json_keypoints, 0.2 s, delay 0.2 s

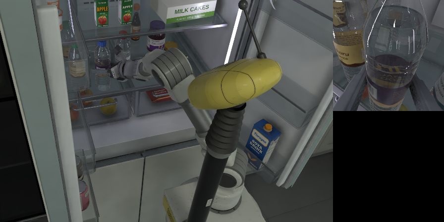R 629 248 102, 77 44 -45, 49 -87 0, 57. Camera -501 491 1001, 64 -32 -70, -35 -93 10
{"arm": {"points": [536.4, 194.8, 156.5, 610.3, 281.2, 102.3, 648.3, 214.5, 102.2]}}

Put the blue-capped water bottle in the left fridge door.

{"arm": {"points": [534.7, 194.6, 159.0, 611.2, 276.8, 105.1, 644.4, 218.7, 105.0]}}
